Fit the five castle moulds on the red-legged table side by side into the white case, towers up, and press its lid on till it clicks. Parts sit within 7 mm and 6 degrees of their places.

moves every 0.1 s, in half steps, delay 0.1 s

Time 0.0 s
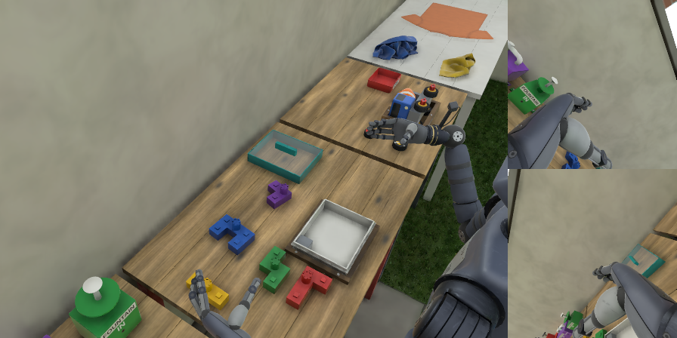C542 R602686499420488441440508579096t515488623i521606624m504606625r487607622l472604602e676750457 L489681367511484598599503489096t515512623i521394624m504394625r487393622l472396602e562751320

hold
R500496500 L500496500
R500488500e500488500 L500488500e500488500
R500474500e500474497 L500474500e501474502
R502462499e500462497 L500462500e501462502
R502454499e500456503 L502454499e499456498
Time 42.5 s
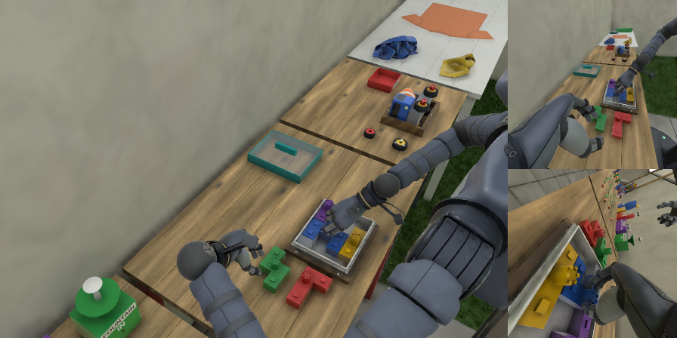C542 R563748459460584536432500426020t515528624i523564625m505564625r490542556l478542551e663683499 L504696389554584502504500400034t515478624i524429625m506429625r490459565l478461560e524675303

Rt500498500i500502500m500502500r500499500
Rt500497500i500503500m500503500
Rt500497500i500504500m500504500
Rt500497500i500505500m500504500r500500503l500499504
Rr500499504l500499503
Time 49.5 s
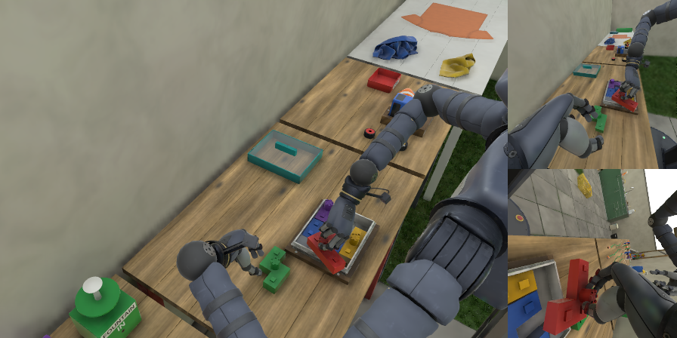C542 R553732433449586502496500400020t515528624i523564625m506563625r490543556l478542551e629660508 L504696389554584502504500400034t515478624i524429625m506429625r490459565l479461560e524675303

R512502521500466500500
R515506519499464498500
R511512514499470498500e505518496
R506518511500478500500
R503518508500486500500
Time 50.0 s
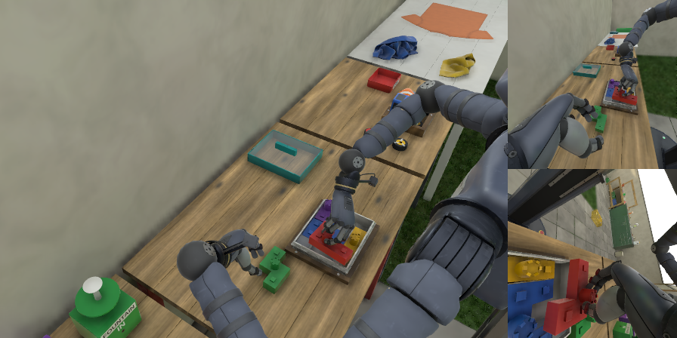C542 R556733438451586487526500404020t515528624i523564625m506563625r490543556l478542551e630660508 L505696389553584502504500400034t515478624i524429625m506429625r490459565l479461560e524675303

R502514503
hold
R502502499502500499500
hold
R500500500
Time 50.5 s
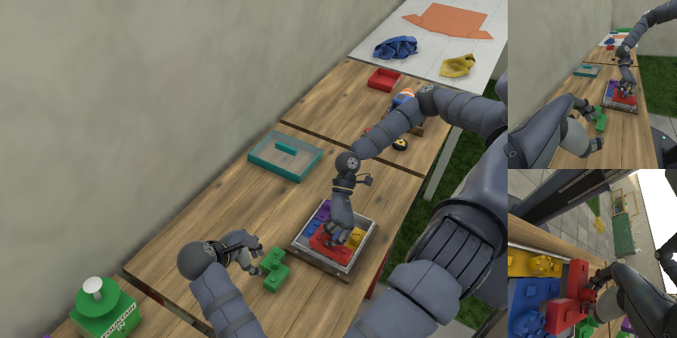C542 R557736439453586484532500405020t515528624i523564625m506563625r490543556l478542551e630662507 L504696389553584502504500400034t515478624i524429625m506429625r490459565l479461560e524675303

hold
R500500503501496502500
R500500503501494502500
R498502501t500524492
R498506501500498500500
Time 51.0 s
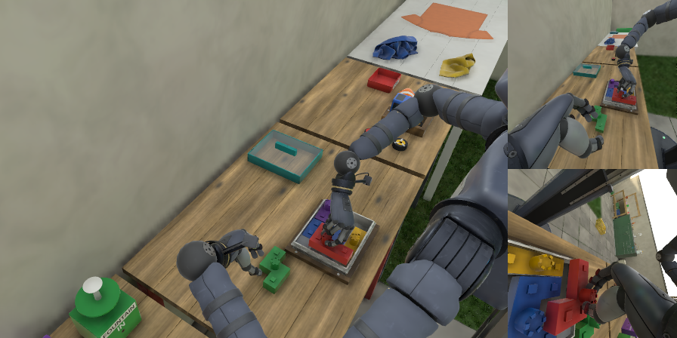C542 R557736439452586483535501406020t515528624i523564625m506563625r490543556l478542551e629662507 L504696389553584502504500400034t515478624i524429625m506429625r490459565l479461560e524675303

R500510500500498500500
R500514500
R500514497
R502512496
R502516499
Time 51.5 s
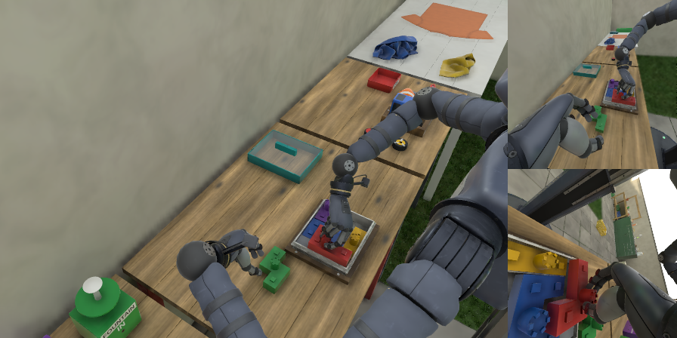C542 R556739439453586483536501407020t514529624i523564625m506564625r490543556l478542551e629664506 L504696389554584502504500400034t515478624i524429625m506429625r490459565l478461560e524675303

R500522500
R500524500
R500524500e495508494
R500522500
R500518500
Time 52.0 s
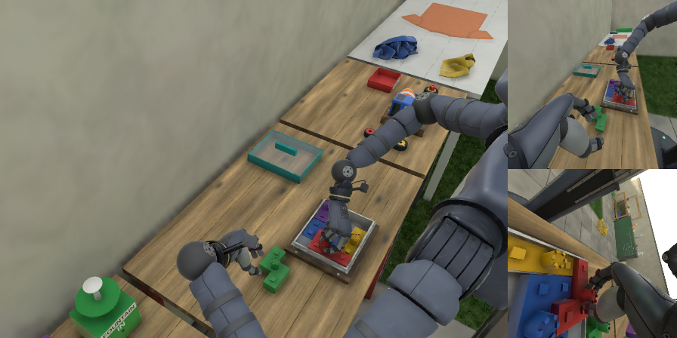C542 R557745439453586483536501407020t514529624i523564625m506564625r490543556l478542551e628667505 L504696389553584502503500400034t515478624i524429625m506429625r490459565l479461560e524675303

R500510500
R500504500
hold
hold
hold
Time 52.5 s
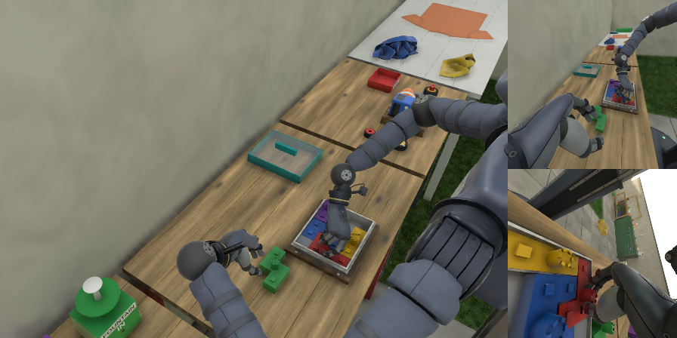C542 R556748439453586483536501407020t514529624i523564625m506564625r490543556l478542551e628669504 L504696389554584502504500400034t515478624i524429625m506429625r490459565l478461560e524675303

Rt500512497i499494499m500493498
Rt499500500i500499500m500499500
Rt500499500i500502500m500501500
Rt500498500i500503500m500503500
Rt500497500i500504500m500504500
Rt500496500i500505500m500506500r500499502l500499501
Ri500503500r500499504l500500503
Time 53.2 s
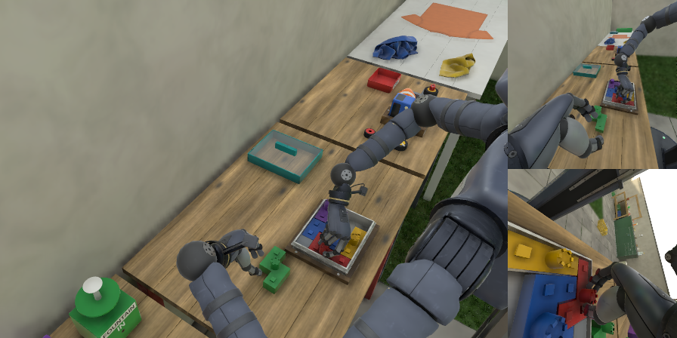C542 R556748439453586483536501407027t514525625i523567625m506567626r490543556l478542551e628669504 L504696389554584502504500400034t515478624i524429625m506429625r490459565l478461560e524675303

Rl500499504
Rt501500500r500499506l501497504
Rl501498504
Rr500499505
Rr500500502
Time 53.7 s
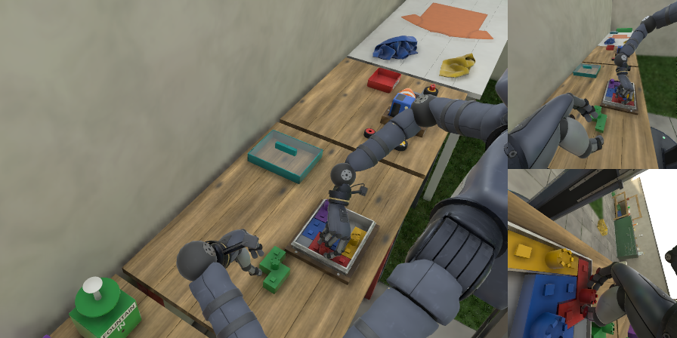C542 R557748439453586483536501407033t515522625i523570625m506571626r490541563l478539557e628669504 L504696389554584502504500400034t515478624i524429625m506429625r490459565l479461560e524675303

R500498500r500500502l500500502
R500496500
R500486500
R501470502
R490454497501504502500t500495500i500506501m500505500l501500500
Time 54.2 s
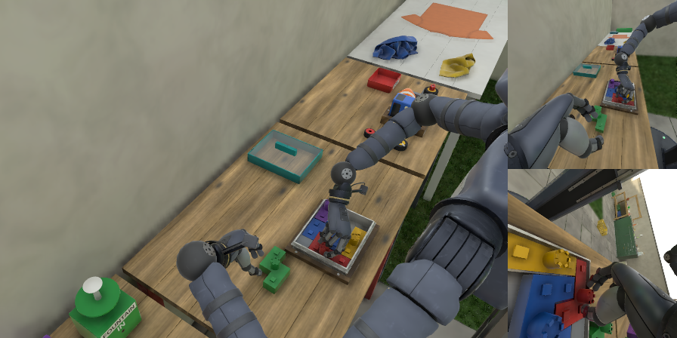C542 R556746439453586483536501407033t515523625i523570625m506571626r490541566l478539559e628668504 L504696389554584502504500400034t515478624i524429625m506429625r490459565l479461560e524675303

R470440488501508502500e478464507
R448442480500514500500i500505500e462466500
R428458473498522501500e450476488
R416478467498526504500e439486477
R411492468500526503500
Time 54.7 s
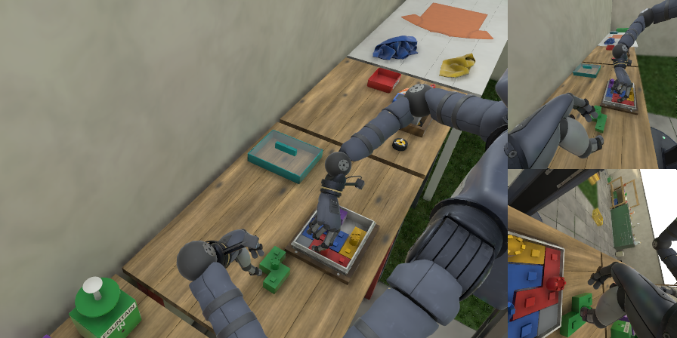C542 R544733434450586489523501403043t515518625i523576625m506576626r490541566l479539559e621660505 L504696389553584502504500400034t515478624i524429625m506429625r490459565l478461560e524675303

R414504468500526503500
R418514470500526503500
R433522474500522503500e451506460
R452528481500514503500e467510468
R473526491500508503500
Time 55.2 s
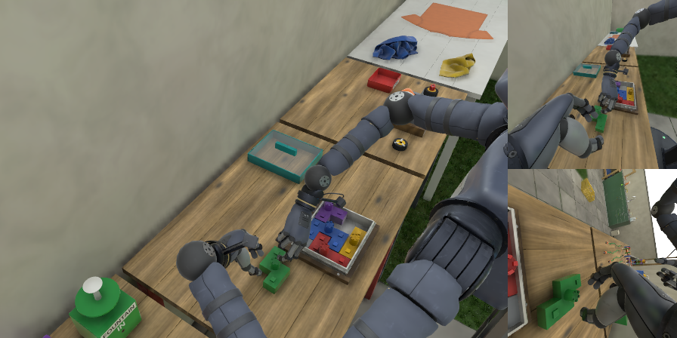C542 R522735427447585500501501400044t515518625i524577625m506576626r490541566l479539559e604660494 L504696389553584502503500400034t515478624i524429625m506429625r490459565l479461560e524675303

R490518497
R498508501
R501504502
hold
hold
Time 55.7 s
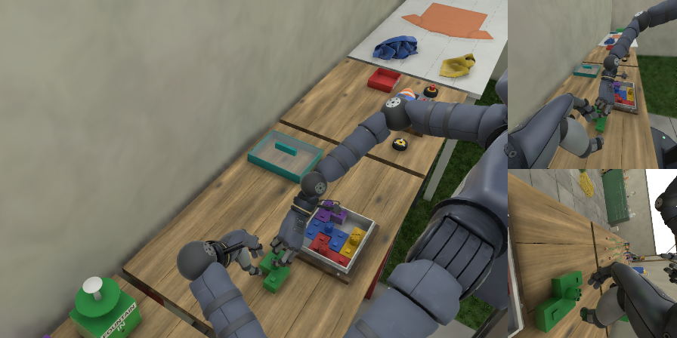C542 R520739426446584501499501400044t515518625i524577625m506576626r490541566l479539559e602663491 L504696389553584502504500400034t515478624i524429625m506429625r490459565l479461560e524675303

hold
R500508500
R501518502500502500500t500502500i500497500m500497500
R501528502t500506499i500498500m500497499r500500499
R500532500t500502500i500497500r500499500
R500530500m500499500
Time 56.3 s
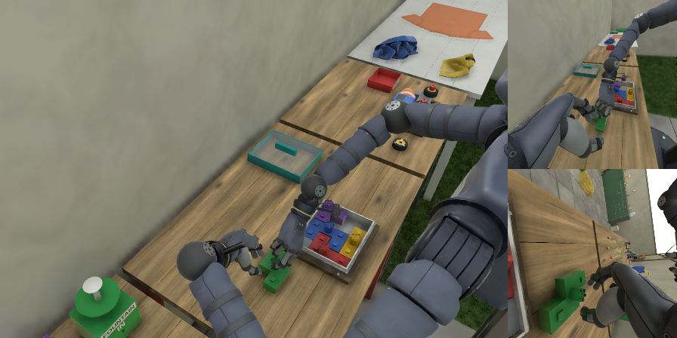C542 R520743426446584502498501400040t515520624i523575625m506574626r490541566l479539559e602666490 L504696389554584502504500400034t515478624i524429625m506429625r490459565l479461560e524675303

R500526500t500502500i500496500m500496500
R500518500t500504500i500495500
R500510500t500505500i500495500m500495500r500501500
R500506500t500504500i500495500m500495500
Rt500504500i500495500m500495500
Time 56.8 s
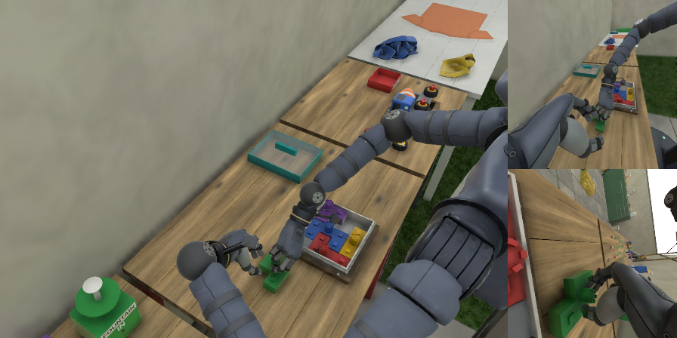C542 R520749426446584502498501400030t515524624i523569625m506569625r490540566l479539559e603671487 L504696389554584502504500400034t515478624i524429625m506429625r490459565l478461560e524675303

Rt500504500i500495500m500495500
Rt500501500i500495500m500495500
Rt500505499i500498499m500498499
Rt501516496i499494498m500495497r500500497l500500498
Rt502526491i498490496m500491495
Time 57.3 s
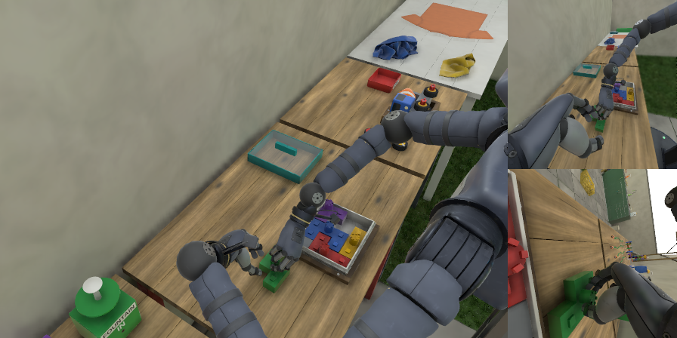C542 R520749426446584502498501400023t515526625i524564626m506564626r490540566l479539559e603672487 L504696389554584502504500400034t515478624i524429625m506429625r490459565l479461560e524675303

Rt503525491i498489496m500489495r500500497l501500497
Rt503525491i498487496m499488495r500500497
Rm499487495r500500497l501501498
R500496500r500500497l500500498
R500478500r500500497l500500498e495480509
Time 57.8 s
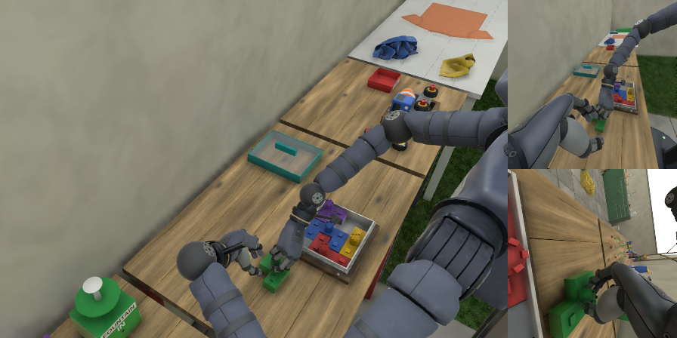C542 R520749426446584502498501400020t515529624i523564625m506564625r490540562l479539556e603672487 L504696389554584502504500400034t515478624i524429625m506429625r490459565l479461560e524675303

R500454500e494462518
R501426502r500501497l500501498e493440526
R505408503500502500500e492418532
R516416510500512500500e492400532
R528434516500520500500m500488495r500501499l500501499e503408530
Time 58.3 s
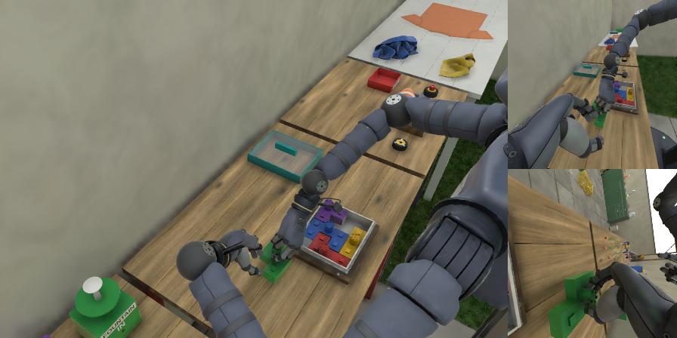C542 R520734427446584502497501400020t515529624i523564625m506564625r490541558l479540553e601659493 L504696389554584502504500400034t515478624i524429625m506429625r490459565l479461560e524675303

R538450519499524498500e530452535
R542468521498528497500e554516536
R540482525499530498500t502524491r499501499l500501499e570558534
R541490529500534500500e574568526
R545496531500536500500
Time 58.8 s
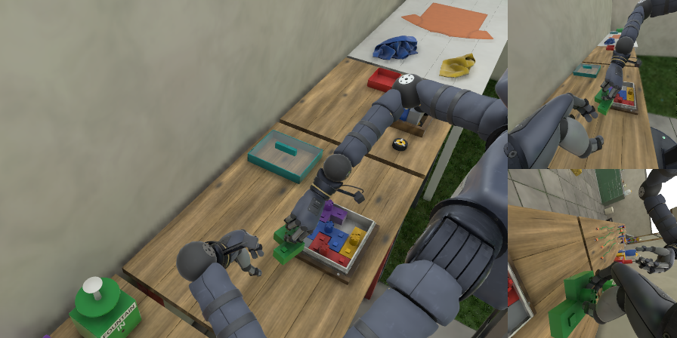C542 R530722432449585514474500403020t515529624i523564625m506564625r490542557l478542551e611653502 L504696389554584502504500400034t515478624i524429625m506429625r490459565l479461560e524675303

R548500531500538500500
R548500531500538500500
R548498531500538500500
R549500533500538500500
R548500531500536500500
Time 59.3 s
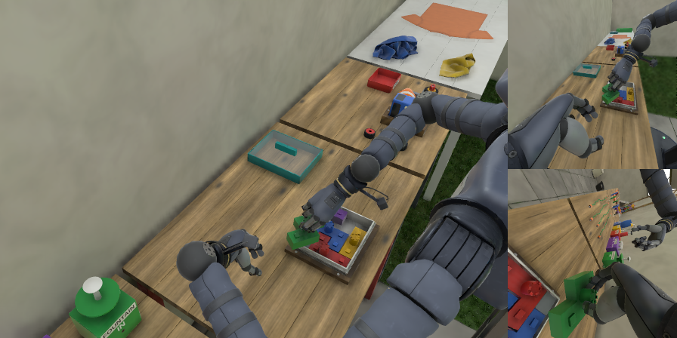C542 R543722442457585530442500418020t515529624i523564625m506564625r490542556l478542551e630668505 L504696389554584502504500400034t515478624i524429625m506429625r490459565l479461560e524675303

R548500531500536500500
R548500531500536500500
R548500531502538499500
R546500533502538499500e533516497
R548500531500536500500
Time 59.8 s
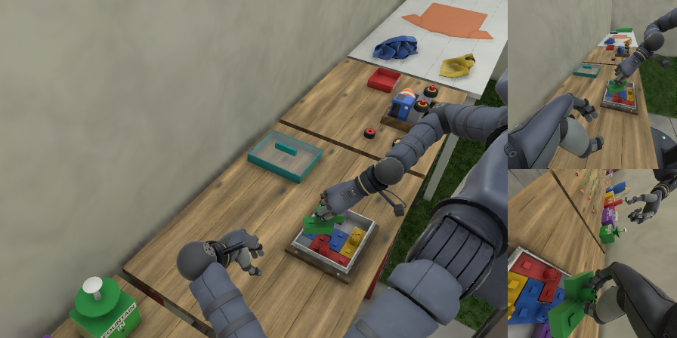C542 R556722451470585543418500443020t515529624i523564625m506564625r490542556l478542551e644676504 L504696389554584502504500400034t515478624i524429625m506429625r490459565l479461560e524675303

R548500531500536500500
R548500531499536498500
R546504533499538498500
R546510533502538499500
R546524533502536499500
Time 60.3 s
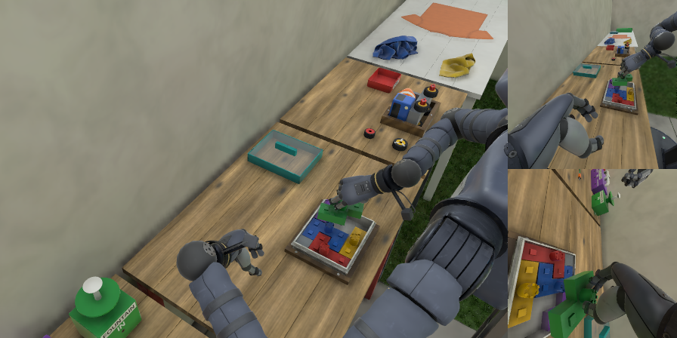C542 R569722459485586549404500471020t515529624i523564625m506564625r490542556l478542551e654679503 L504696389554584502504500400034t515478624i524429625m506429625r490459565l479461560e524675303

R542542531500532500500e533512490
R528554519500522500500e523512490
R511556507
R501542502
R500524500
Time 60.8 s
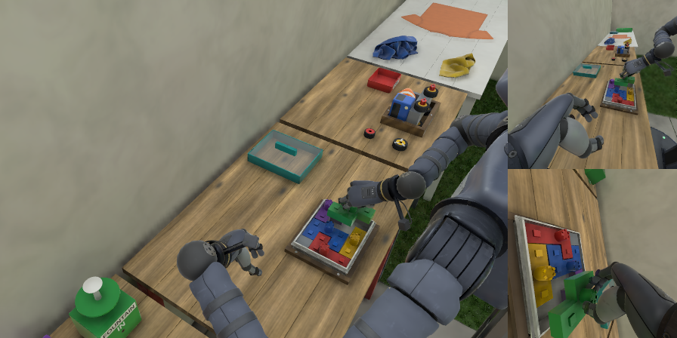C542 R579732467499586551400500499020t515529624i523564625m506564625r490542556l478542551e661683499 L504696389553584502504500400034t515478624i524429625m506429625r490459565l479461560e524675303

R499510498500500500500
hold
hold
R502502499500498500500
R503504498498496501500
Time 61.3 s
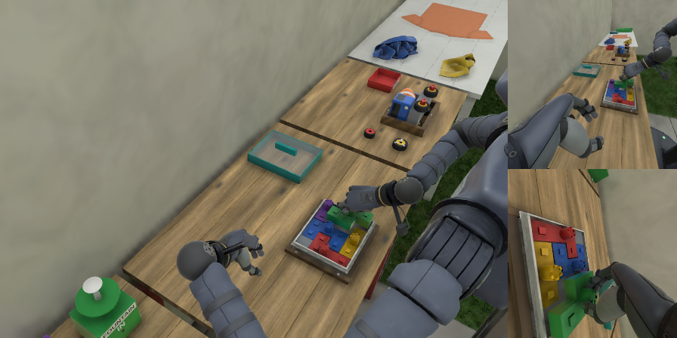C542 R579737467499586551400500499020t515529624i523564625m506564625r490542556l478542551e661684499 L504696389554584502504500400034t515478624i524429625m506429625r490459565l479461560e524675303

R502508499
R502512499
R502514499
R504514499500498500500
R503516500
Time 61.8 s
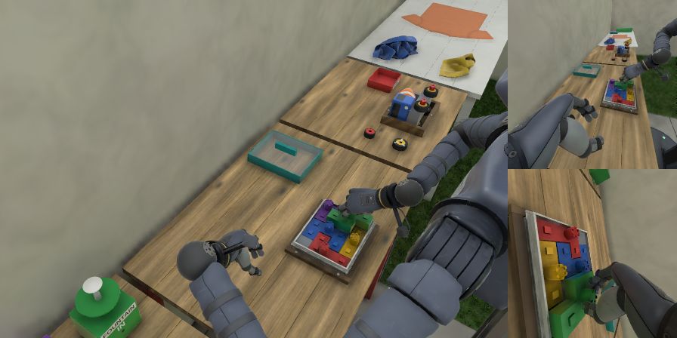C542 R579739466498586551400500497020t515529624i523564625m506564625r490542556l478542551e663684498 L504696389554584502504500400034t515478624i524429625m506429625r490459565l479461560e524675303

R501520502
R500524500
R500526500
R500522500t501524492r500501500
R500516500500502500500
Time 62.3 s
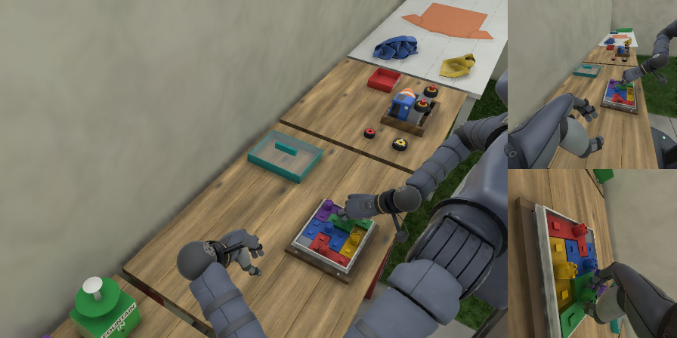C542 R580746467498586551400500496020t515529624i523564625m506564625r490542556l478542551e663686497 L504696389554584502504500400034t515478624i524429625m506429625r490459565l479461560e524675303

R500510500
R500506500
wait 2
Rt502519494i499490497m499491496
Rt500506499i500497499m500497499
Rt500499500i500501500m500501500
Rt500498500i500502500m500502500
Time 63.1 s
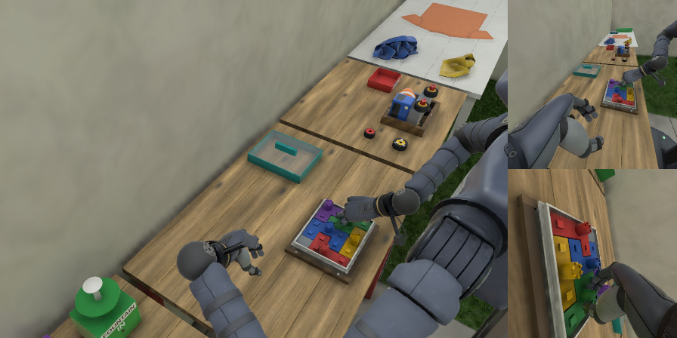C542 R580748466498586551400500497021t515528624i524564625m506564625r490543556l478542551e663687496 L504696389554584502504500400034t515478624i524429625m506429625r490459565l479461560e524675303

Rt500497500i499503500m500503500
Rt500496500i500504500m500504500
Ri500505500m500504500r500498503l501498503
Rr500499503l500499503
Rr500498507l500499504
Rm500501500r500500504l500499502
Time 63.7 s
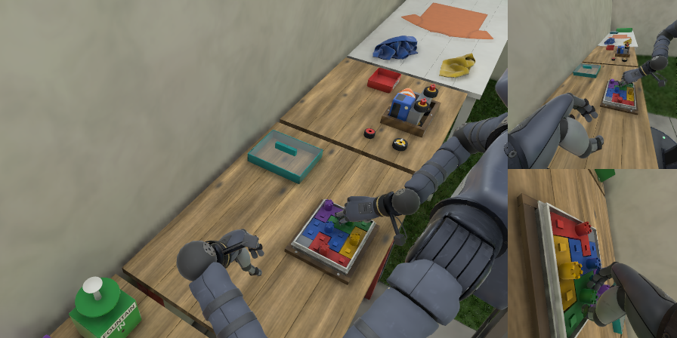C542 R580748466498586551400500497032t514523624i524570625m506570625r490542558l478541552e663687496 L504696389554584502504500400034t515478624i524429625m506429625r490459565l479461560e524675303

R500498500r500500504l501498504
Rr500500502l501499504
R500498500r500500502
R500498500r500500502
R500492500r500499501l500500501
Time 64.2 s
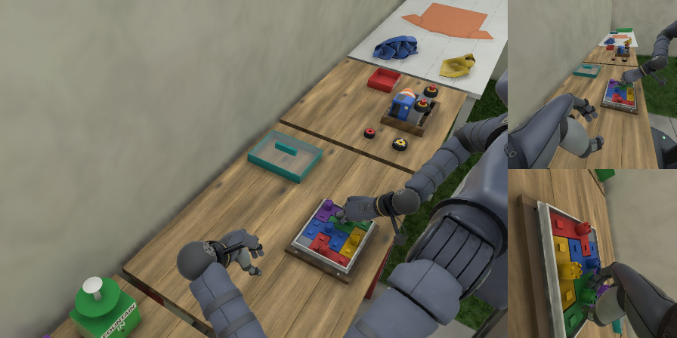C542 R580748466498586551400500497034t514523624i524571625m506571625r490541564l479539559e663687496 L504696389554584502504500400034t515478624i524429625m506429625r490459565l479461560e524675303

R500474500r500499501e496488511
R500454503t501499500i500501500m500501500
R491434515494510499500
R482424529490520500500
R478440540486528501500
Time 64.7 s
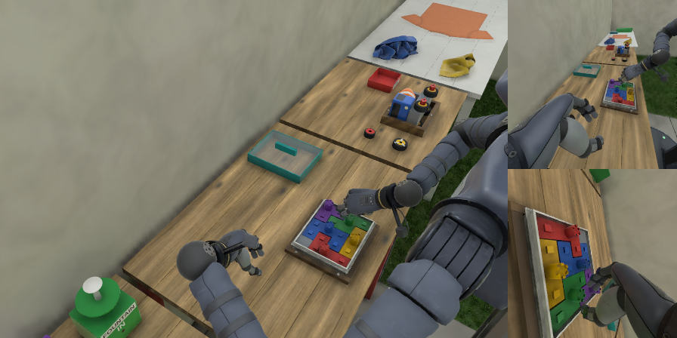C542 R580741467499586550400500498035t515522624i524572625m506572625r490540566l478539559e662684499 L504696389553584502504500400034t515478624i524429625m506429625r490459565l479461560e524675303

R475462545483532501500
R473482549482532504500e483488511
R473492549484532505500
R476498550484534505500
R474498548484534505500
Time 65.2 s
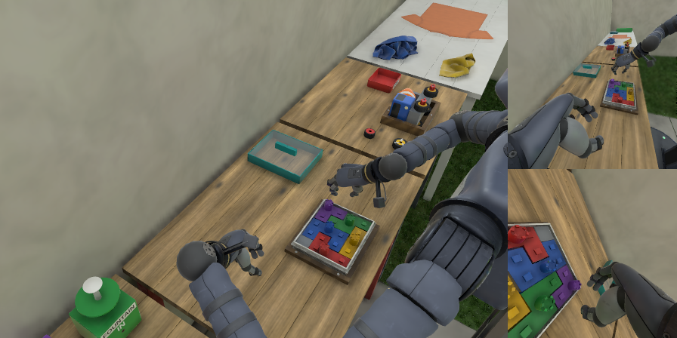C542 R573729480510593534404500528036t515522624i524572625m506572625r490540566l478539560e659680502 L504696389554584502504500400034t515478624i524429625m506429625r490459565l478461560e524675303

R474498548485532507500
R474498548486532508500
R477500549485532510500
R477500549486532511500
R477500549489534511500
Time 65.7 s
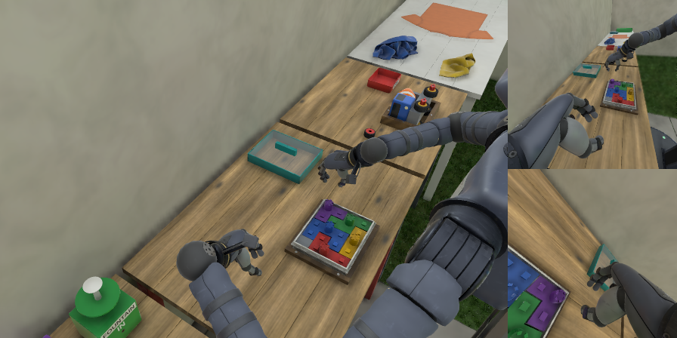C542 R566729492511598516418500557036t515522624i524572625m506572625r490540566l478539560e656681502 L504696389553584502504500400034t515478624i524429625m506429625r490459565l479461560e524675303

R477500549489534511500e487500500
R479500547489532511500
R477498549490532513500
R477500546490532516500
R479500547491532515500
